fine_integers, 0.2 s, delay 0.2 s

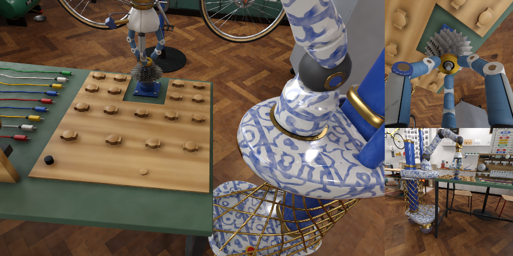R 479 -233 985, 0 0 -100, -15 -99 0, 32, tips 0 -24 146, 21 12 146, -21 12 146. Base. Camera 462 483 1401, -15 -69 -71, -99 13 8
47927,-23268,98500,-31324,2345,35,3216,0,-2367,14642,2109,1185,14635,-2106,1227,14639,0,0,0

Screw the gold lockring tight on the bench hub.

47919,-23256,98618,-28752,-12534,-10,3252,0,-2387,14648,2099,1167,14640,-2118,1240,14637,-4,-4,0
